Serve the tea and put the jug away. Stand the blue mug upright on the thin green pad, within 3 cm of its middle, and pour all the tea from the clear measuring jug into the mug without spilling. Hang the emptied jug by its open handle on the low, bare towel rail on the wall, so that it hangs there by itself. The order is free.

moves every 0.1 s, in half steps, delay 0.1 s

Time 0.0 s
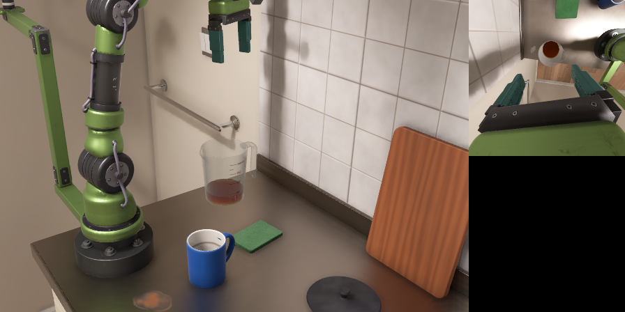C525 R500579549505600500441503419094e445543496

hold
R499504494502502500500
R498512484504506501500
R493524467507512503500
R490536449511520504500
R488546433515526506500
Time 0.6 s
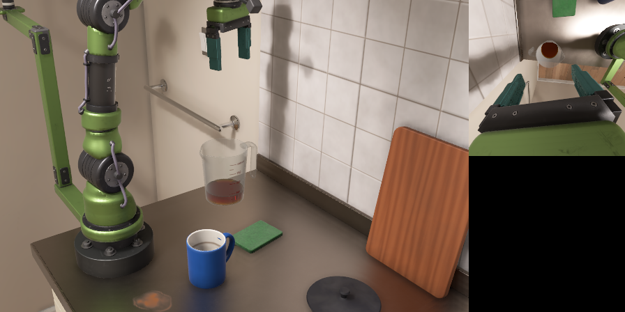C525 R499583544504600504436505424094e441542492

R484554422517528507500
R483556418519530507500
R485554415519530507500
R485552415517530507500
R484550413517530507500
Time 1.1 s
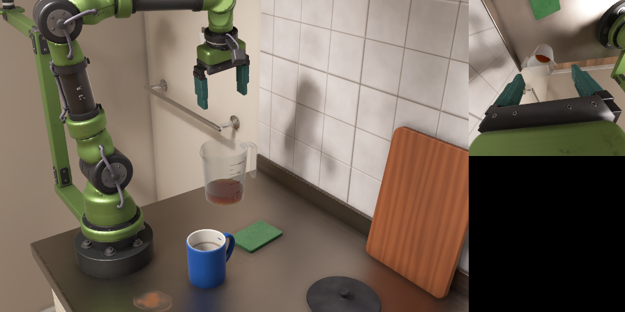C525 R494598522501598521416512446094e425543478

R484548413517530507500
R484548413517532507500
R484548411517532505500
R486548413517530505500
R487552415517530507500
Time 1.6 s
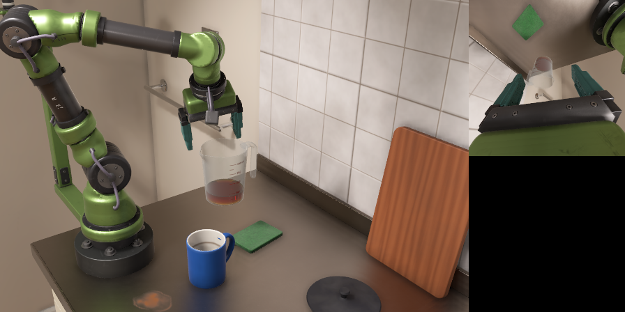C525 R490611497504592539404514477094e411547472

R487554415517530507500
R487556417515530508500
R487560419515530508500
R491558429515528508500
R493550442513522506500e573480517
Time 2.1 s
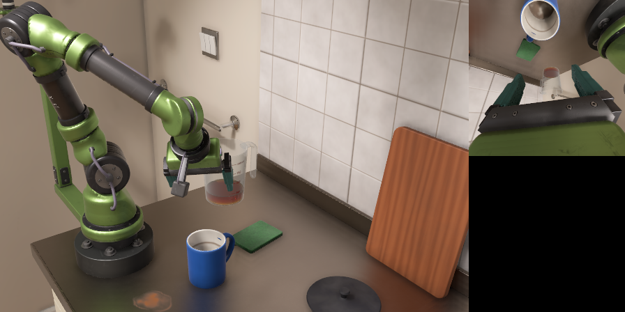C525 R486627475512584552401509508094e413547473

R494546450511520504500
R495534456507518503500e559490503
R497526466504512501500e483514442
R498526474507510503500e452526412
R499526478507510503500e471524430
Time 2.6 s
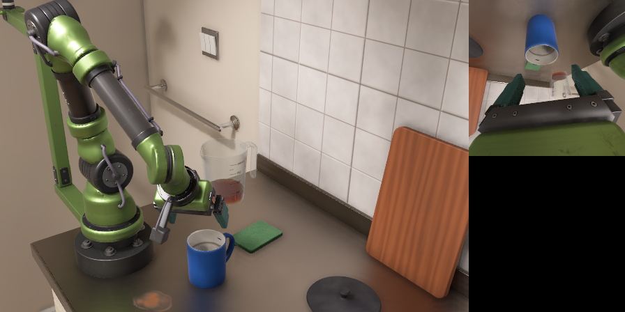C525 R484638463518579559403504525094e423546465

R496522476505510503500e482520452
R496522476505510503500e486518460
R499522478504510501500
R497516482504506501500
R499508492
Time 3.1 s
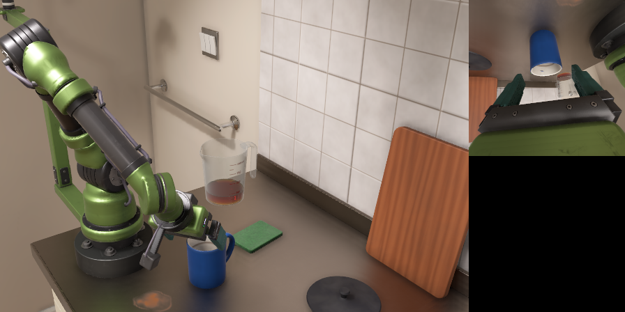C525 R483644457521577561406500533094e419551455

hold
R500500500498502500500
hold
R500500500500500500500
hold
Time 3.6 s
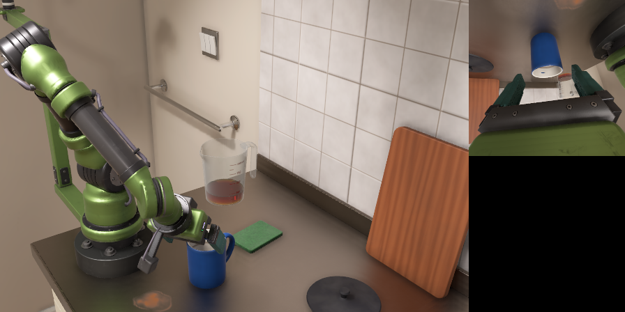C525 R483644457522577560406500534094e419551454

R500502502
R503508508
R507516517
R513530528
R515540534
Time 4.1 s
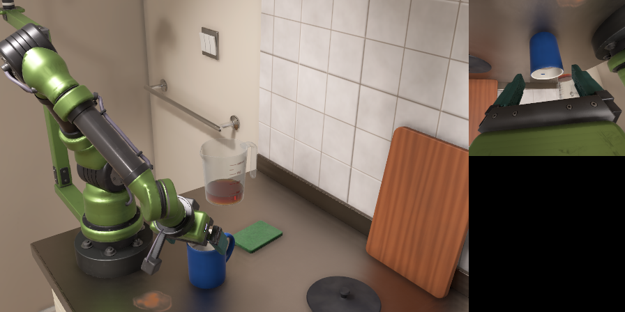C525 R485647459522577561406500534094e420552452

R514546538
R512546539
R511540533
R510530523
R504518514
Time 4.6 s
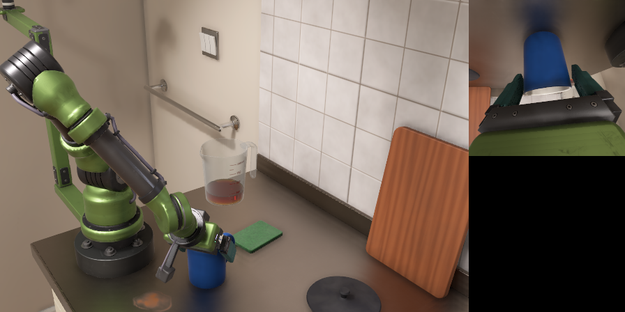C525 R488659469521577561406500533094e424557443

R503508506
hold
R500500500
R500500500500500500460
R500500500500500500460
R500500500500500500460
hold
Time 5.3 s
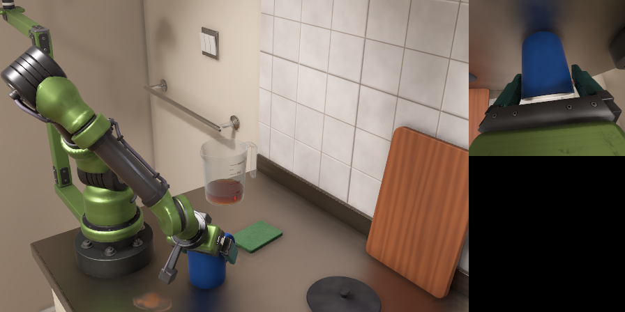C525 R489661471522577561406500534094e425558441

R500500500500500500460
R500500500500500500490
R500500500500500500490
R500500500500500500490
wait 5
R500492500e502492512
R500484500e499486520
R500476500
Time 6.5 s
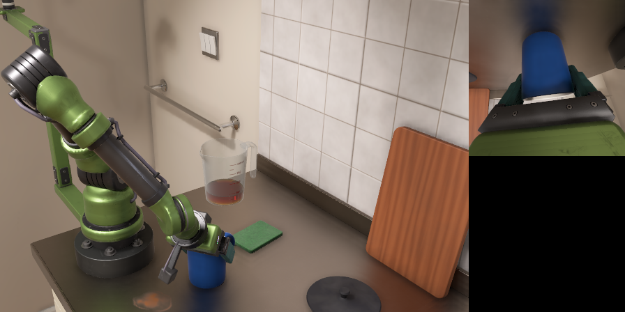C525 R489660471522577560406500534082e425557442

R500470500
R500472500
R500478500
R500488500
hold
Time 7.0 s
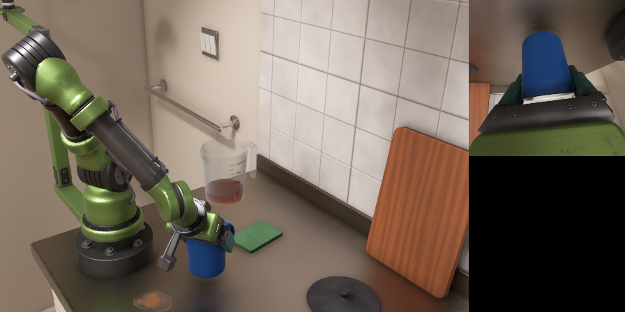C525 R489653471522577560406500534082e423553448

hold
R507500509500502500500
R517498520500504500500
R528498538500508500500
R541500556500512500500e530492508
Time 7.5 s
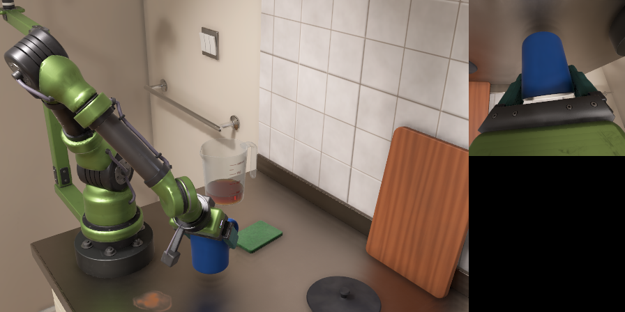C525 R492653474523577560407500536082e424553448

R551500569500514500500e541492506
R559498578500516500500e547496503
R561498582500516498500e553498502
R559498580500516498500e559500503
R554498573502516500500e559502503
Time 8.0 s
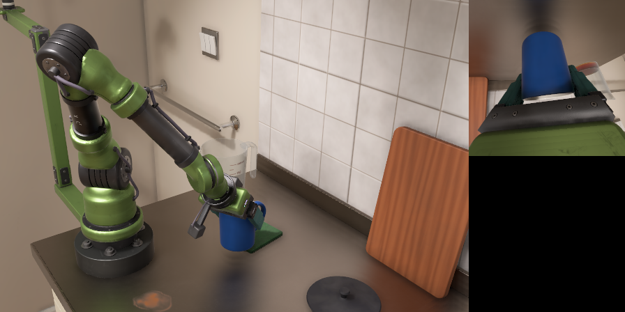C525 R508653496532577555413500550082e440552450

R546498562502514500500e555506502
R533500541500510500500e539512488
R522498525500506500500e524520474
R512496514e511516478
Re503506493
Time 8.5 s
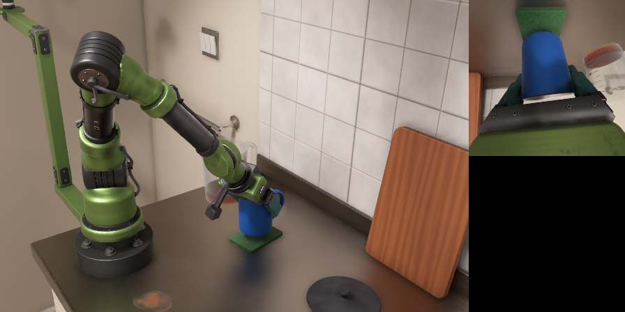C525 R516653507536577553417500556082e449554447

R502498500
hold
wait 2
R498502498
R498504498
R497506496500498498500e501512482
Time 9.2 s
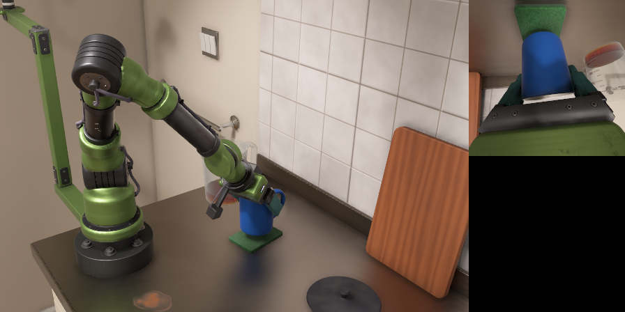C525 R516654507536577553418500557082e449555446

R495508497e502518473
R493512495500496500500e504522471
R493514495e505526469
R495512497500498502500e505528467
R498508498e506526473
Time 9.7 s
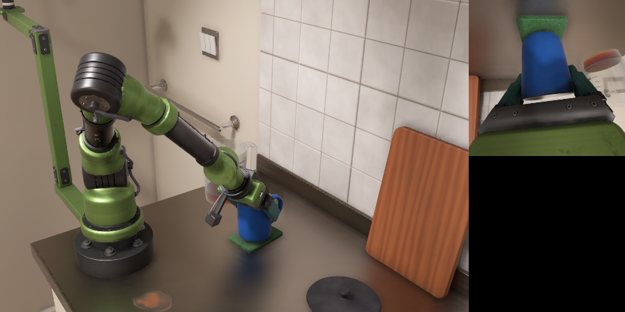C525 R515657506535577554416500554082e450560439

R500506498e503518481
R502504500500500498512e502512488
R500502500
hold
hold
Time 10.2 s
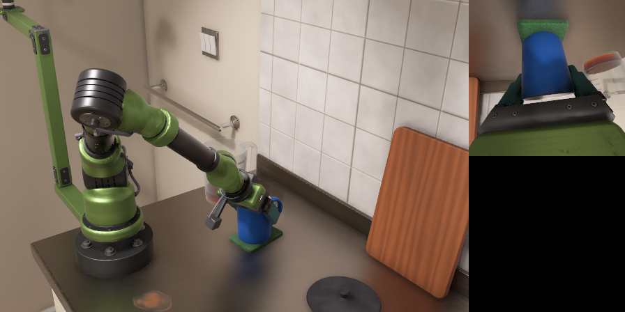C525 R515658506535577554416500554082e451565434

hold
hold
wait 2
R500488498
R497472496
R495452495
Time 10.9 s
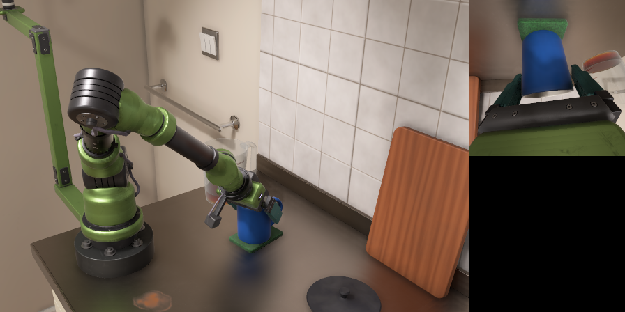C525 R515656505535577554416500554094e450564434

R493434495498500502500
R494426511495504507500
R497428533489508510497
R499442559484510515500
R502454581481514519500
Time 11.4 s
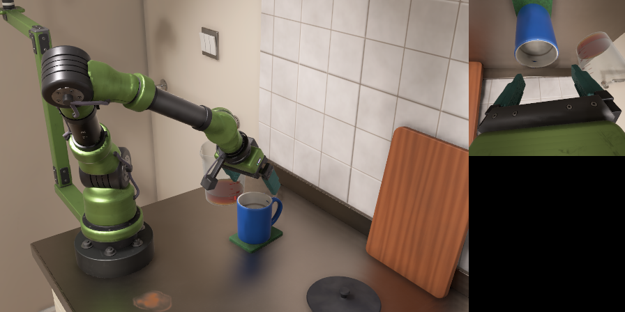C525 R514638509533582547418499558094e438558440

R503464595477516522500
R501470599477516522489e515446664
R501478597479514519500e497462687
R503486595479514519491e491488688
R503494597479514519500e500512672
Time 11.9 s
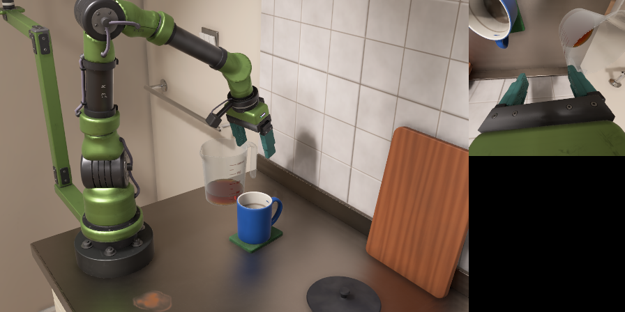C525 R514630535520595524428497570073e442542481

R501504599479516521491e512532656
R499512595479516519500
R499518585480514517496
R500516563486510514500
R500512540491506509500
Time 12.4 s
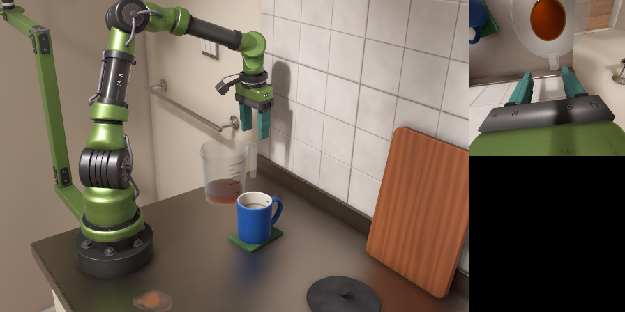C525 R515632561503600503439500579058e446551523

R501506520
hold
R500498500500500500500
hold
R500500500
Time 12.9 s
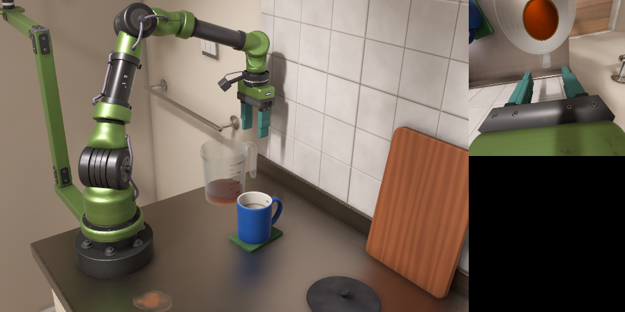C525 R515633565500600500441500581058e448555529

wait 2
R500508500
R500518500500500500497
R500534500500502500500
R500550500
R498564498
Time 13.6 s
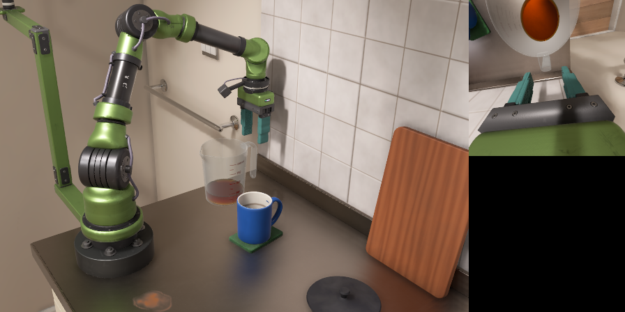C525 R515639565500600500441500581058e449556530

R498572500
R500568500500502500490e509524529
R500558500
R500544500
R500532500
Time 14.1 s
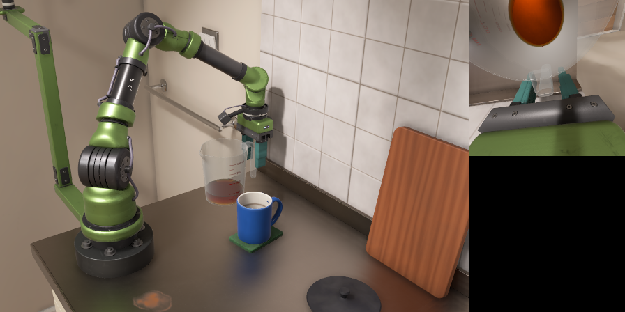C525 R514657565500600500442500581045e451562537

R500520500
R500510500
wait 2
R500500500500500500460
R500500500500500500460
R500500500500500500460
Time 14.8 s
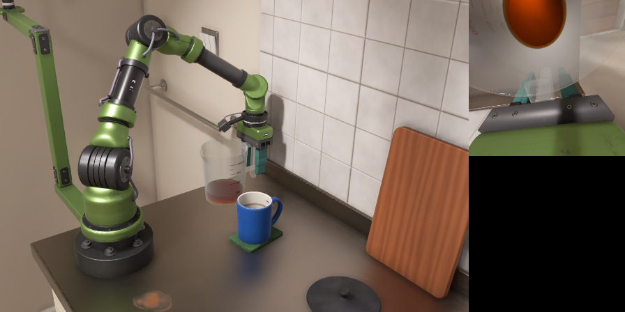C525 R514660565500600500442500582045e452564538

R500500500500498500462
hold
R500502500500500500500
hold
hold
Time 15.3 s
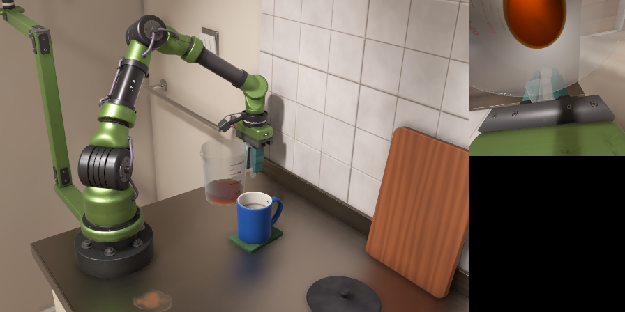C525 R514660565500600500442500581022e453564538

hold
hold
R500494500
R500486498
R498474498
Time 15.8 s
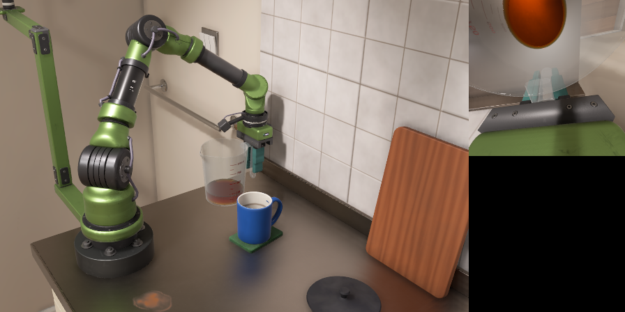C525 R514660565500600500442500581022e452563538

R495468497
R496468499
R498476498
hold
hold
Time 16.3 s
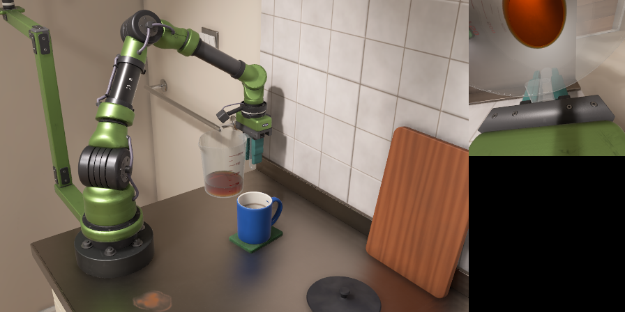C525 R514653564501600500442500581022e450560535

R498498500
hold
R500498500498500502500
hold
hold
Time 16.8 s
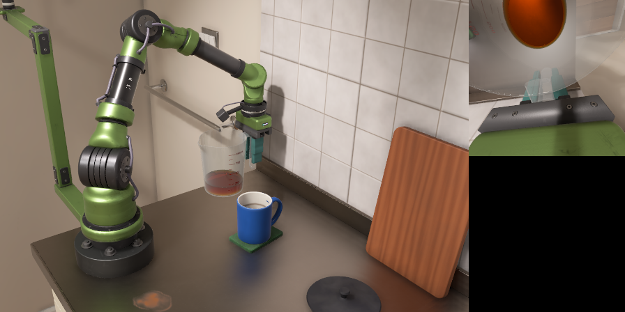C525 R514653564500600500442500581022e450560535

R494494489498504500500
R490490475498510498500
R485482458497516494500
R481474440494522489500
R474468427494528487500e456456440
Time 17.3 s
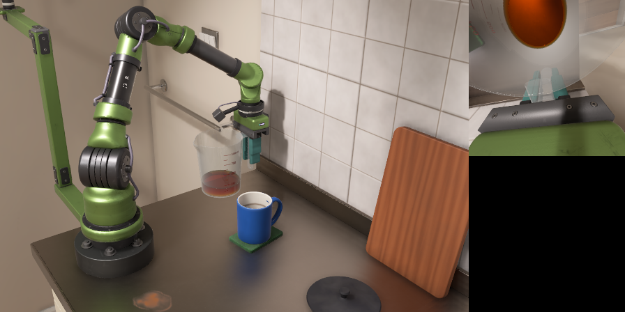C525 R512651559503600499448502585022e447557531

R473464419494532487500e468450414
R477462417494532487500e481452394
R481458418494532485500e495458377
R485454417494534485500e509468363
R491450418494534487500e515482362
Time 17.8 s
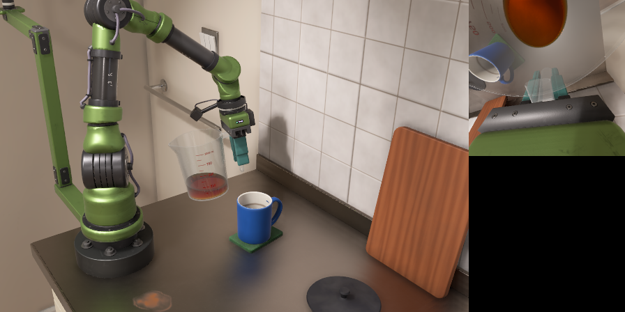C525 R505641537518598492475512596022e439544506

R497446417494534485500e507496375
R502444419494534485500e488504399
R506438420494534485500e477508419
R508436424494534485500e475512431
R513436425493534483500e473512443
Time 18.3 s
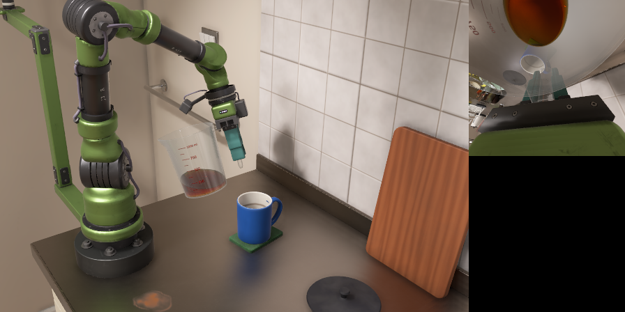C525 R505625513530593479512518598022e438544470

R515436425495534483500
R518442422496534484500
R524450421494534485500
R530460418494534485500
R533470416496534484500
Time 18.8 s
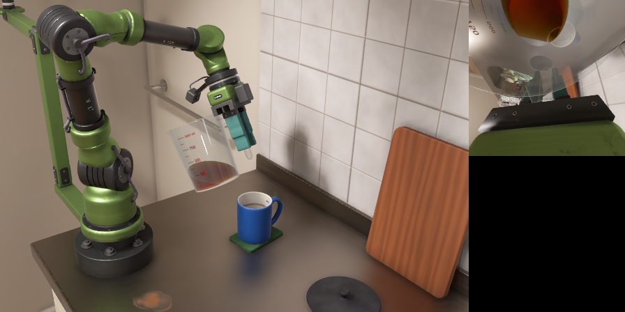C525 R509612494536587466541518589022e432546462

R538486419496534484500
R541504425496532484500e505494517
R544524432496532484500
R546542442496532484500
R547552448496532484500
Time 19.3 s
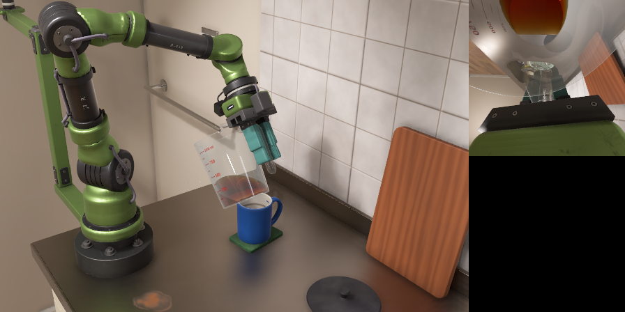C525 R520611472536579451570512571022e432545467

R547558452496530484500
R544554455496528486500
R538546460496526488500
R528532473499518492500
R518520485499510494500
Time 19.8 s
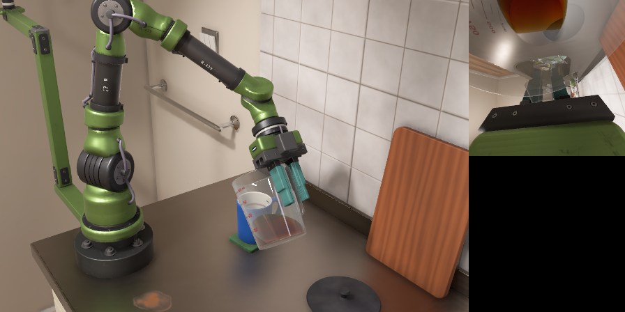C525 R532626459531571437588503547022e448543497

R509510495
hold
hold
R497492505495502497500
R495484507491502493500
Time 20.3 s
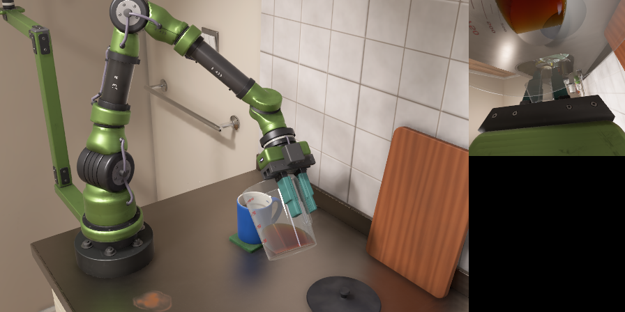C525 R534629456530570435590501543022e452545502

R494476511485500492500
R494470513480500491500
R494470515480500491500
R492474513483500493500
R494478513487500492500e488502514
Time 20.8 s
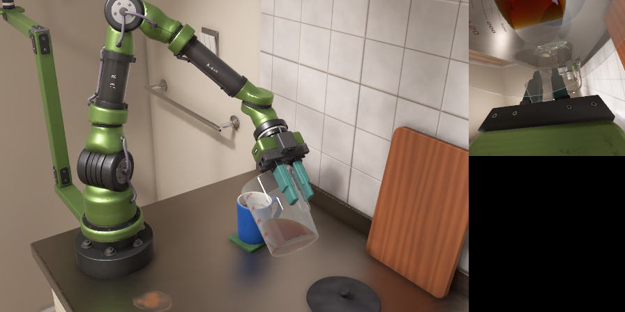C525 R533622459535556425590500543022e449545504

R496482511489500494500e490502516
R495486509489500496500e494502511
R495488507491500495500
R497490507493500497500
R497490507496500499500
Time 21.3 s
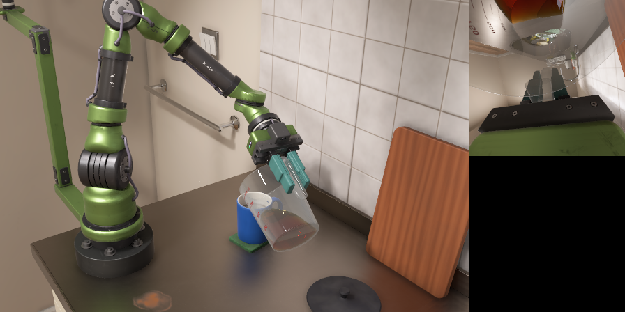C525 R531618462538545419590500543022e447546508

R497492507495500497500
R497494507495500497500
R499492506496500499500
R499492504496500499500
R498494502496500499500
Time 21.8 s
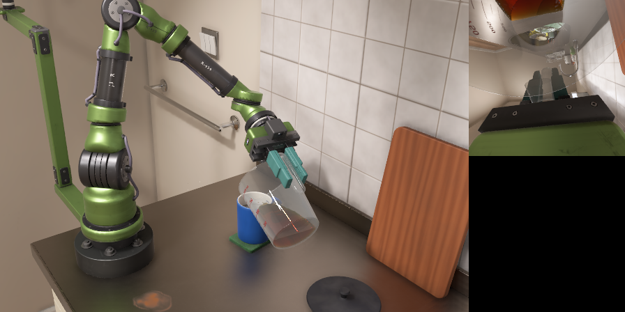C525 R530615464539540417590500543022e446546509

R498494502496500499500
R497494505498500498500
R497494505498500498500
R499494504496500499500
R499494504496500499500
